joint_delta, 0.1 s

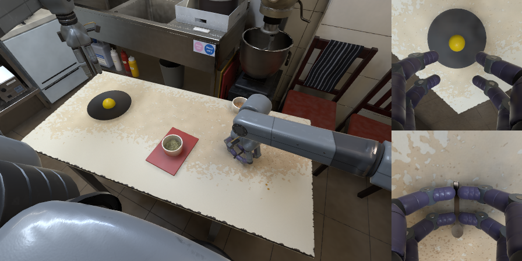R joints 77 20 -103 97 75 -74 15, 567 59 -4, 0 0 -100, 42 91 0, 2, tips 22 -11 156, 22 11 156, -22 11 156, -22 -11 156. L joints 110 81 -112 53 -86 90 -149, 540 751 220, 0 0 -100, -50 -87 0, 56, tips 22 38 176, 22 -38 176, -22 -38 176, -22 38 176. Torso joints 640. Camera 117 35 675, 55 28 -78, 46 -89 0

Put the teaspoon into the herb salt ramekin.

R499499500498500500499498t500501499i500497498m500497498r500504498 L500500500500500500500499t500501500i500500500m500500500r500500500
